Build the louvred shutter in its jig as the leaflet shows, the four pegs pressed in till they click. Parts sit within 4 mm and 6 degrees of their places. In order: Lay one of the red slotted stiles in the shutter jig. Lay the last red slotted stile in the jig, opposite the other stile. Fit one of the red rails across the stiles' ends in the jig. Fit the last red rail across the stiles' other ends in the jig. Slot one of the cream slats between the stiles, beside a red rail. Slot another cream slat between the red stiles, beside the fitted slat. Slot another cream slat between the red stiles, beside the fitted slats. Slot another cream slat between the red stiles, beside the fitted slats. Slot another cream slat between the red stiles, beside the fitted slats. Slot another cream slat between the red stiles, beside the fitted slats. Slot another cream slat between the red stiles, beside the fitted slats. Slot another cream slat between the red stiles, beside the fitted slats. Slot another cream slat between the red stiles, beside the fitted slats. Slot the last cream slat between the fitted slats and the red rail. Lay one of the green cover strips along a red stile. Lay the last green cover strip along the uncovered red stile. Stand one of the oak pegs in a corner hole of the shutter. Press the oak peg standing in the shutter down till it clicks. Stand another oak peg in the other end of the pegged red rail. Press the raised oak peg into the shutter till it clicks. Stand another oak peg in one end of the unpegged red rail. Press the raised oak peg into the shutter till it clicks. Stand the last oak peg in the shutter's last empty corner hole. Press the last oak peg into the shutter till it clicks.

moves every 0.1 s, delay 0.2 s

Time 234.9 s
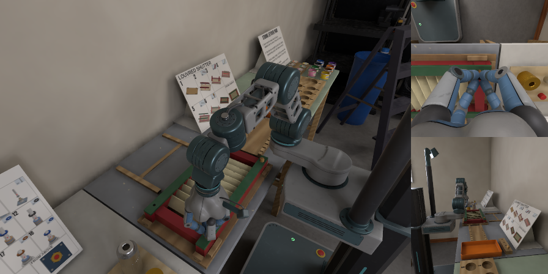C536 R501651348500600500402500482006t500488656i511500656m500512655r489500655e548568401

R500503500t500519488i472500480m500472481r528500480
R500506500t500516490i475500483m500475484r524500483
R500510501t500512493i481500488m500481488r519500488
R500511501t500508496i486500492m500486492r514500492
R501511501t500505498i492500496m500492496r508500496
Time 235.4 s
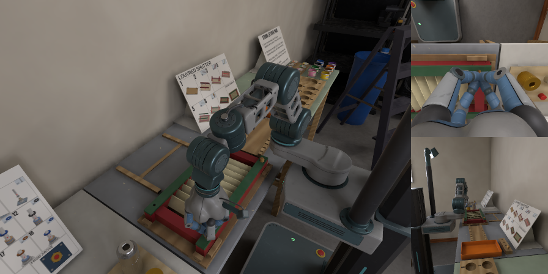C536 R501652348500600500402500482001t500490655i509500655m500510655r491500655e547568400

R500514500t500501500i497500499m500497499r503500499
R500515499t500502499i496500498
R500514501
R500512501
Ri496500498
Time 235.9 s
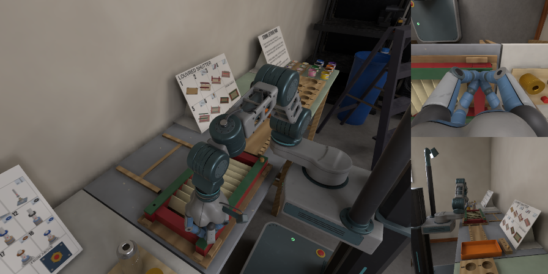C536 R501656348500600500402500482004t500488656i510500656m500512656r490500655e547569400

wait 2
R500506501
R500502503t500502499i497500498m500497498r503500498
R502496509t500501500i499500500m500499500r501500500
R505490518t500499500i501500500m500501500r499500500
R508490531t500497500i502500500m500503500r497500500
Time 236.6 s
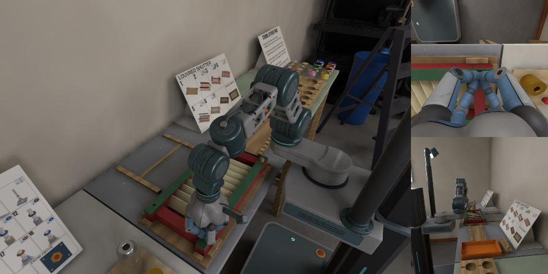C536 R501656348500600500402500481005t500488656i511500656m500512656r490500656e547569400

R511494542t500493500i507500500m500507500r493500500
R513497549t500489501i511500501m500510501r489500501
R515498552i510500501m500509501r489500501
R515499554i507500501m500507501
R515500554t500498500
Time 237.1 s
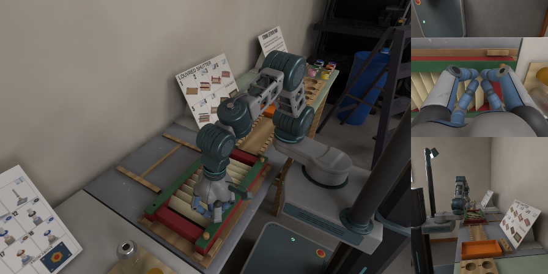C536 R507653365499600500402499482019t500481657i518500657m500518656r483500656e555563413

R515500553t500499500i502500500
R515500553t500499500
R515500553r499500501
R515500554
R515500554
